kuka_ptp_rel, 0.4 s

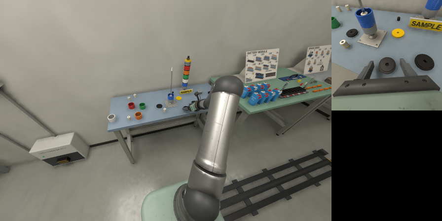R joints 36 44 2 99 82 41 52, 636 -236 770, 69 33 -64, 42 -91 0, 74. Torso joints 379. Base. Camera 12 128 1395, 70 -20 -69, -27 -96 0

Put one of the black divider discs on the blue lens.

PTP_REL {A1 -0.11, A2 1.20, A3 0.36, A4 -0.49, A5 0.87, A6 -0.52, A7 -1.01}
